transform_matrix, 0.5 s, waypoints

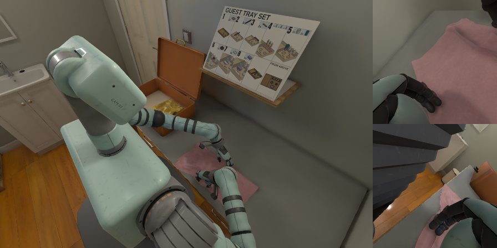R 271 -45 13, 0 4 -100, -14 99 5, 40, tips 13 13 104, 17 65 105, 3 66 105. L 426 -39 14, 0 -2 -100, -7 100 -2, 35, tips 13 -16 104, 18 -63 105, 4 -63 105. Base. Camera 4 -319 836, 41 56 -72, 76 -64 -7
right matrix: -0.990 -0.143 -0.005 0.271 -0.143 0.989 0.045 -0.045 -0.002 0.045 -0.999 0.013; gripper: 0.040; thumb: 0.013 0.013 0.104; index: 0.017 0.065 0.105; middle: 0.003 0.066 0.105
left matrix: -0.998 -0.067 -0.004 0.426 -0.067 0.998 -0.019 -0.039 0.005 -0.018 -1.000 0.014; gripper: 0.035; thumb: 0.013 -0.016 0.104; index: 0.018 -0.063 0.105; middle: 0.004 -0.063 0.105
base: 0.000 0.000 0.000

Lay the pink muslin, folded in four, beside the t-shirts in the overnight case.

right matrix: -0.990 -0.143 -0.004 0.272 -0.143 0.989 0.044 -0.046 -0.002 0.044 -0.999 0.009; thumb: 0.013 0.013 0.105
left matrix: -0.998 -0.067 -0.003 0.425 -0.067 0.998 -0.018 -0.039 0.004 -0.017 -1.000 0.010; thumb: 0.013 -0.015 0.105
